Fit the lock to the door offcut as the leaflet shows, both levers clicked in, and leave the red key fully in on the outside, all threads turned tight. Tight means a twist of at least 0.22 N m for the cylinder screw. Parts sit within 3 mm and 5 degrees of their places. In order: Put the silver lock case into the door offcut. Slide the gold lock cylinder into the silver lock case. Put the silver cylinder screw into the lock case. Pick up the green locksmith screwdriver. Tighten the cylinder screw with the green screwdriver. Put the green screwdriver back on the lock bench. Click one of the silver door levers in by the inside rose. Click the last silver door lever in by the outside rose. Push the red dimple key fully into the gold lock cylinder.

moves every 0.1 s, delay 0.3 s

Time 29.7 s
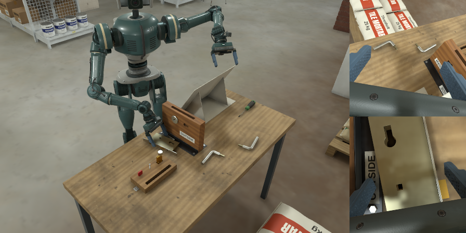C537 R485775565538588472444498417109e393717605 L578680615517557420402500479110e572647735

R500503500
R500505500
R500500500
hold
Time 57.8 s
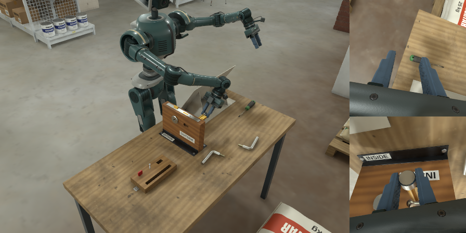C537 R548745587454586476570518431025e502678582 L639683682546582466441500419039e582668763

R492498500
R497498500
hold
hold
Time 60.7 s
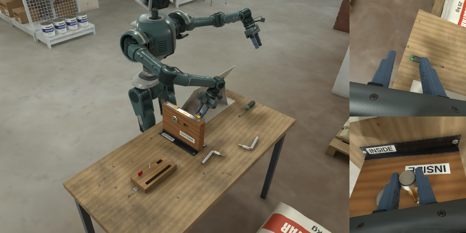C537 R540744585454586478569519431024e497675576 L639683682546582466441500419039e582668763

R501501497
R499502498
R498502500
R497501500
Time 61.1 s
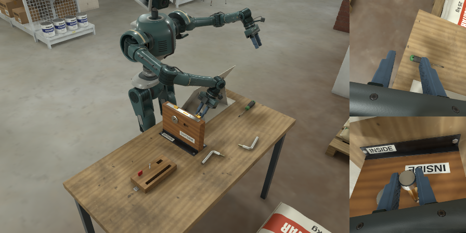C537 R540744585453585478569520430024e497675576 L639683682546582466441500419039e582668763

R496500501
R497498500
R498497499
R499498497
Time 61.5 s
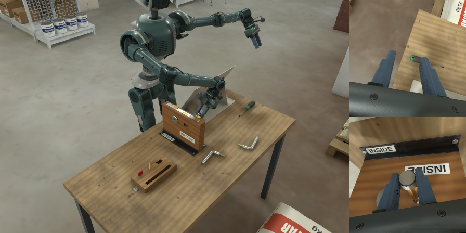C537 R540744585453585477569519430024e497675576 L639683682546582466441500419039e582668763

R499500496
R497501494
R495501493
R500500499
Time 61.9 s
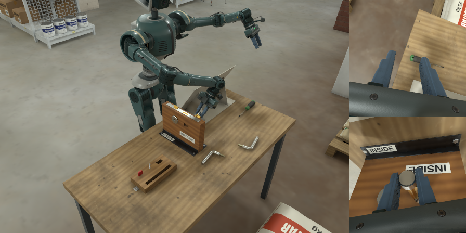C537 R540744585453586478569520430024e497675576 L639683682546582466441500419039e582668763

hold
hold
R499500499500500500500
hold
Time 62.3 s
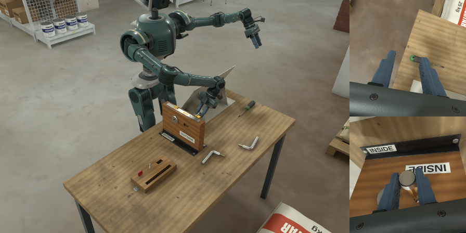C537 R540744585453585478569520430024e497675576 L638683682546582466441500419039e582668763

hold
R500500499
hold
R500499498
R500498499
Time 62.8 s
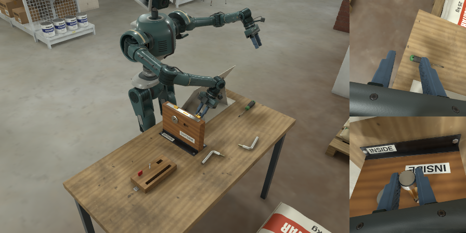C537 R540744585453585478569520430024e497675576 L639683682546582466441500419039e582668763

R499497499
R498498500
R497500501
R497501501
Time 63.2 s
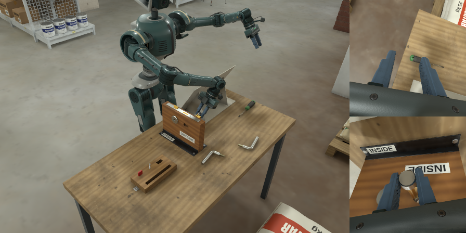C537 R540743585453586478569520430024e497675576 L639683682546582466441500419039e582668763

R498502500
R500503498
R501502497
R501499497
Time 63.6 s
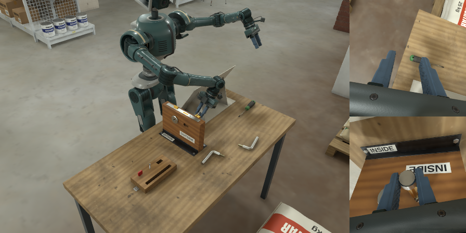C537 R540744586453586478569520430024e497675576 L639683682546582466441500419039e582668763

R501497497
R500496498
R498496499
R497498501
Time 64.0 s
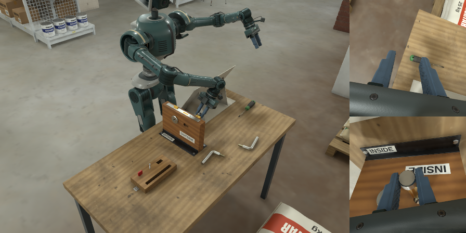C537 R540744585453586478569520430024e497675576 L639683682546582466441500419039e582668763

R496500501
R497502501
R498504500
R500504498
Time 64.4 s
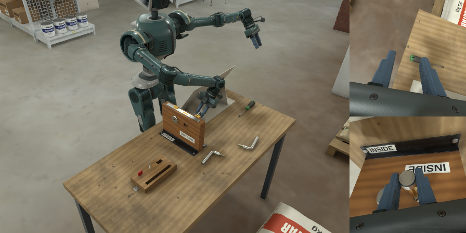C537 R540743586454586478569519430024e497675576 L639683682546582466441500419039e582668763

R501502496
R500499496
R498498496
R497498495
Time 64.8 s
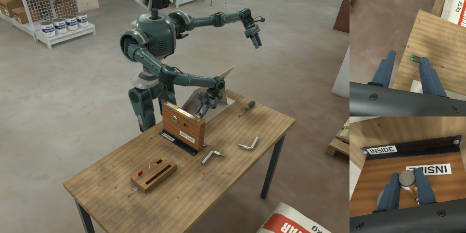C537 R540744586453586478569520430024e497675576 L639683682546582466441500419039e582668763

R500499500500500500500
R500499499499500501500
hold
hold
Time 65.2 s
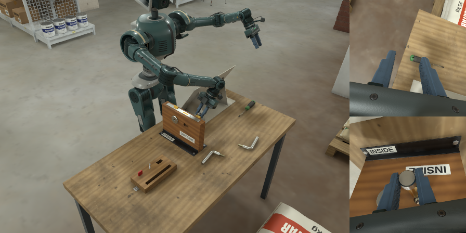C537 R540744585454586479569520430024e497675576 L639683682546582466441500419039e582668763

hold
hold
R499498498493499507500e514494512
R499497497488498512500e525490522
R500497497490499509500
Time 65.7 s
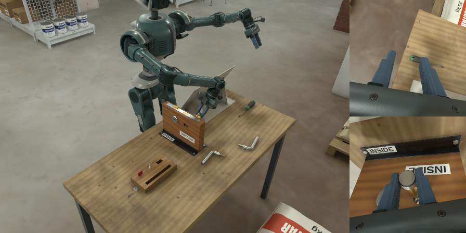C537 R540744585453586479569520430024e497675576 L639683682546582466441500419039e582668763

hold
hold
hold
hold
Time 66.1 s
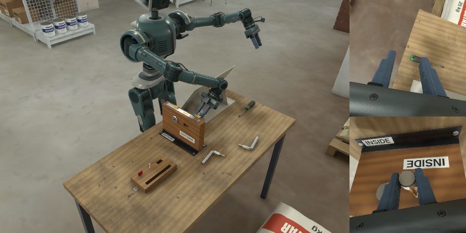C537 R540744585444577469568520429024e504673582 L639683682546582466441500419039e583668763

hold
R500499500
hold
R500500500
hold
R499500500
R499499501
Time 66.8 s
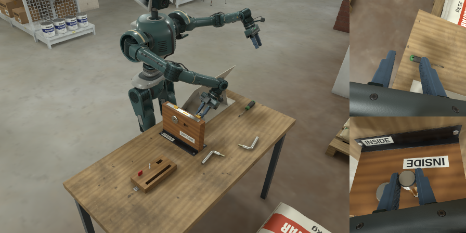C537 R540744585445577469568520429024e504673582 L639683682546582466441500419039e583668763

hold
R499498500
R499497499
R500497499
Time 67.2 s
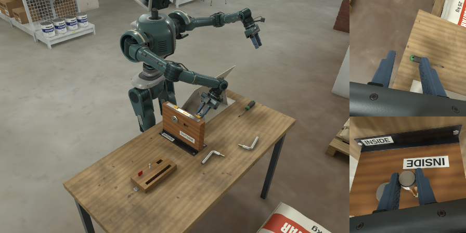C537 R540744585445577468568520429024e504673582 L639683682546582466441500419039e582668763

R501498498
R501499498
R501500498
R500501499
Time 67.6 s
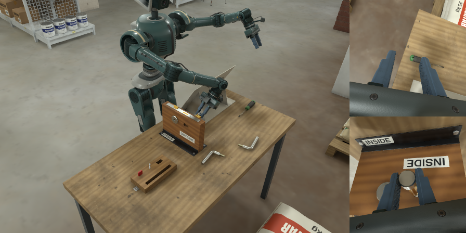C537 R540743585445577469568520429024e504673582 L639683682546582466441500419039e582668763

R499502500
R498502501
R497502502
R497500503
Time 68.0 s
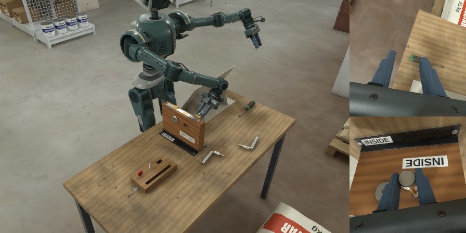C537 R541744584444577468568520429024e504673583 L639683682546582466441500419039e582668763

R497499502
R499497500
R500497499
R501498498
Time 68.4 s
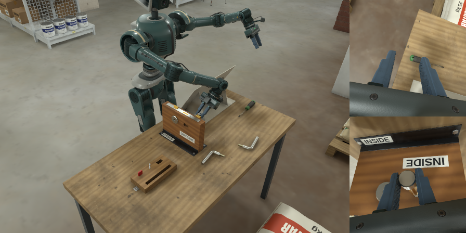C537 R540744585444577468568520429024e504673582 L639683682546582466441500419039e582668763

R501500498
hold
hold
hold
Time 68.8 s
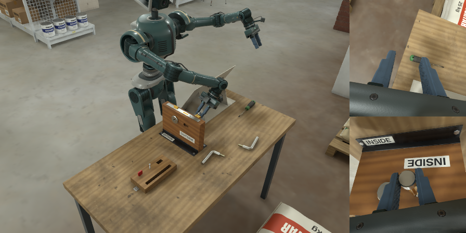C537 R540743585445577469567520429024e504673582 L639683682546582466441500419039e582668763

R499499499
R497499498e498495498
R496499496e499492498
R494500494e498494497
R500499500500500500500e500502500
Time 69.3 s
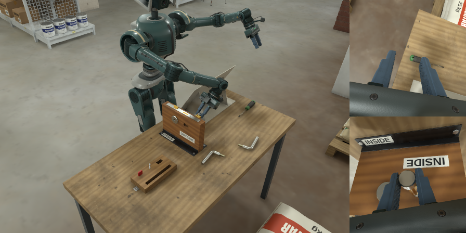C537 R540743585445577469568520429024e504672582 L639683682546582466441500419039e582668763

R500500500499500501500e500503502
L499498499
hold
hold
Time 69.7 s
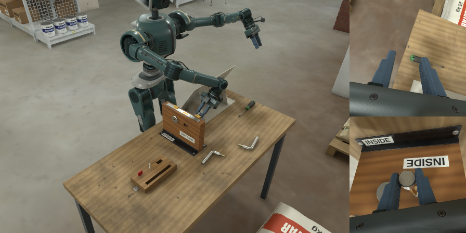C537 R540743585445578469568520429024e504672582 L639683682546582466441500419039e582668763

hold
hold
R500499499499500500500
R500499498
hold
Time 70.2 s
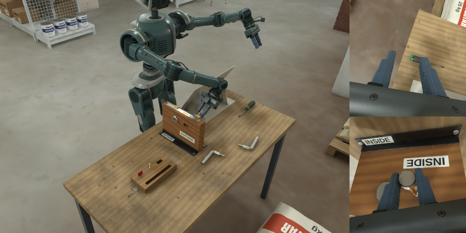C537 R540743585445577468568519429024e504672582 L639683682546582466441500419039e582668763

R499500499
hold
R498500500
R498499500
R498498500
R499497499
R500497498
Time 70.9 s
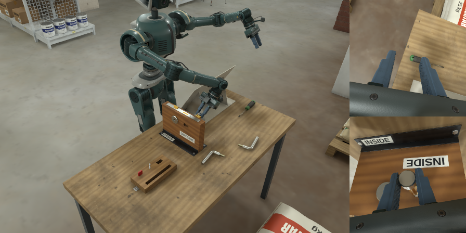C537 R540744585445577468568519429024e504672582 L639683682546582466441500419039e582668763

R500498497
R500500497
hold
R499502499
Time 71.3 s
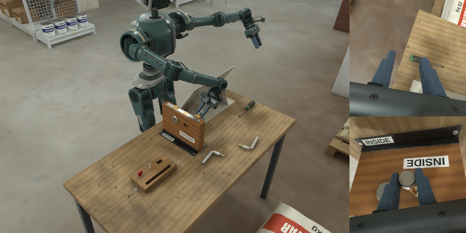C537 R540743585445578469568520429024e504672582 L639683682546582466441500419039e582668763

R497501500
hold
R497498500
R497497499
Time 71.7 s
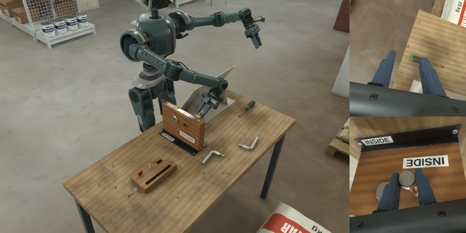C537 R540744585445577468568519429024e504672582 L639682682546582466441500419039e582667763

R498498498
R499500496
R497500495
R496500494
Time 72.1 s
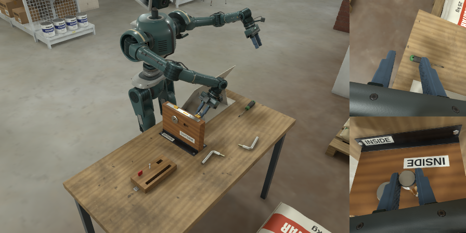C537 R540743585446578468568519430024e504671582 L639683682546582466441500419039e582668763

R500500499500500500500
R500500499499500501500
hold
hold
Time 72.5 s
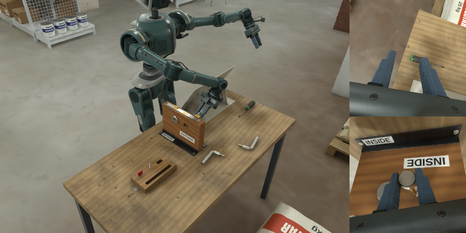C537 R540743585445578469568519429024e504672582 L639683682546582466441500419039e582668763

hold
hold
R500500500
R501500500499499501500
